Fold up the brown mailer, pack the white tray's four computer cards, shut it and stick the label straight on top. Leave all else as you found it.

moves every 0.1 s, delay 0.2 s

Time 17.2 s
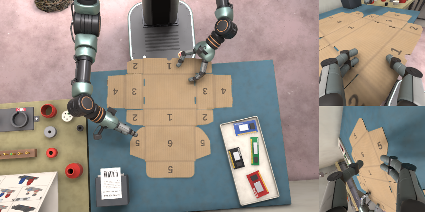C581 R473808269565568467439573531039t500471646i512527647m488527647e435778367 L529823334438549439435511575064t500542645i512460647m488461646e557791449

Lt500501500m500506500
L500506503502499500500
hold
hold
L500507503502498500500
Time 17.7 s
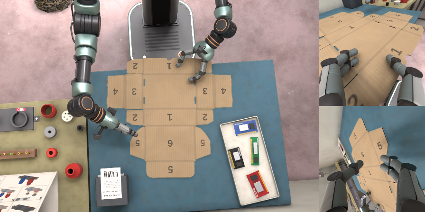C581 R473808269565568467439573531039t500471646i512527647m488527647e435778367 L529823334439549438434511574065t500542645i512460647m488461646e557790449

L499507503502497500500t500500501
L499507503502496500500
L499508503503495499500m500505500
hold
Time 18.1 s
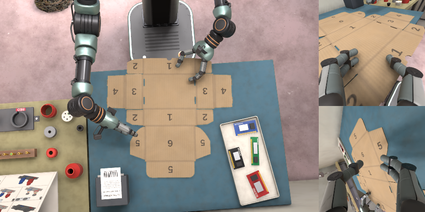C581 R473808269565568467439573531039t500471646i512527647m488527647e435778367 L528823334440548436432511572065t500542646i512460647m488461647e555790450

hold
Lt500500499
L501508503
L501507503502500500500
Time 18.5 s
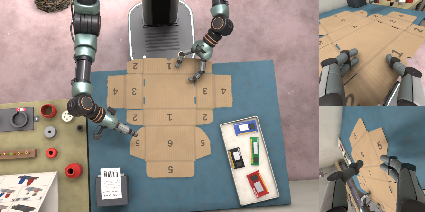C581 R473808269566568467439573531039t500471646i512527647m488527647e435778367 L528823334443549434430511570064t500542645i512460647m488461647e552789451

L501501504501502499500t500499500m500504500
L501495505499505498500
L501492505496509497500
L501491505493513496500m500498500
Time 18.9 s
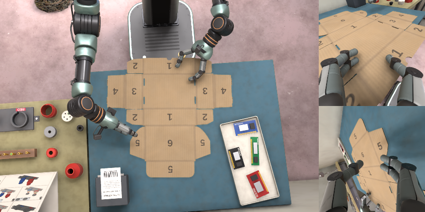C581 R473808269566568468439573531039t500471646i512527647m488527647e435778367 L528822335441549436433514573062t500541645i512460647m488464647e553789451

L501494505492514495500m500496500
L502496505491514495500
L501496505491514495500
L501495505491515495500
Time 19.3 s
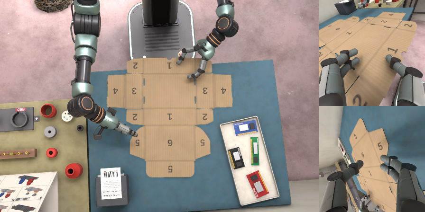C581 R473808269565568468439573531039t500471646i512527647m488527647e435778367 L528820336433547442447525581063t500541645i512460647m488461647e561791450

L501495505492514495500m500499500
L501496504492514495500
L501496504491514494500
L501496505491514494500
